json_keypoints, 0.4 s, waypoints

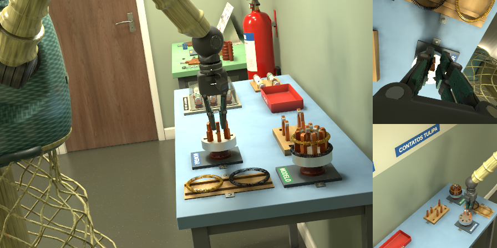R 626 -391 1018, 0 1 -100, -99 13 0, 15. Base. Camera 371 -1821 1493, 11 95 -31, 98 -16 -13
{"arm": {"points": [625.8, -392.0, 1138.2, 643.3, -393.5, 1018.2, 608.4, -388.9, 1018.3]}, "base": [0.0, 0.0, 0.000]}

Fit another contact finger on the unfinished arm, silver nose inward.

{"arm": {"points": [640.8, -388.5, 1155.3, 665.2, -390.1, 1035.4, 617.4, -384.1, 1035.3]}, "base": [0.6, 0.0, 0.000]}
